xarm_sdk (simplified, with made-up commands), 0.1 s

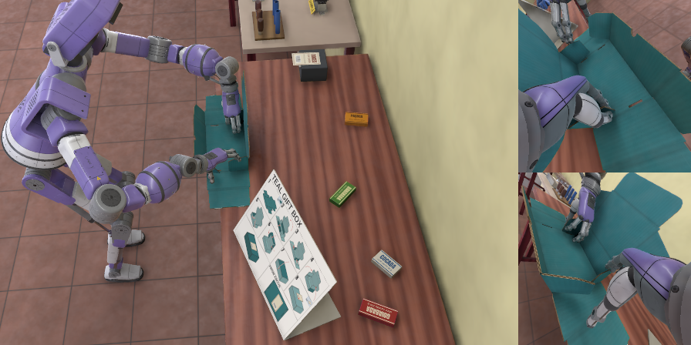R 532 -166 850, 29 12 -95, 70 65 30, 96, tips 15 -12 123, 21 106 124, 4 107 125, -13 107 122. L 566 107 817, 0 26 -97, -8 96 26, 23, tips 21 -45 122, 22 -59 126, 4 -106 125, -13 -107 121. Base. Camera 593 -1410 2399, 3 62 -79, 100 -8 -2
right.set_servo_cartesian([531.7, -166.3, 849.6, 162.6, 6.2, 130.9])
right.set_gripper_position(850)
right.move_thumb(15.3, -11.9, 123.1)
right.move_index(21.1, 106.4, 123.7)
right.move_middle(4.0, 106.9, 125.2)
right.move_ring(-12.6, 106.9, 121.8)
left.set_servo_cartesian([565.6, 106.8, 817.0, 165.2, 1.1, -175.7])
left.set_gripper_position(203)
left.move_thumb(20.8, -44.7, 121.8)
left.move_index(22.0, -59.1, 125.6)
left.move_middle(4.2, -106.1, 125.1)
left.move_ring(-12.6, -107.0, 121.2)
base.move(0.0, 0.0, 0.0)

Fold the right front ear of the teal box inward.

right.set_servo_cartesian([530.9, -167.0, 844.2, 163.9, 6.0, 130.8])
right.move_thumb(15.2, -11.9, 123.2)
right.move_index(21.0, 106.9, 123.8)
right.move_middle(4.0, 102.1, 126.4)
right.move_ring(-12.6, 106.5, 121.1)
left.set_servo_cartesian([566.5, 107.3, 813.5, 165.1, 1.1, -175.7])
left.set_gripper_position(68)
left.move_thumb(16.9, -62.3, 113.3)
left.move_index(20.9, -46.0, 120.8)
left.move_middle(4.9, -105.7, 125.9)
left.move_ring(-12.6, -107.2, 121.1)
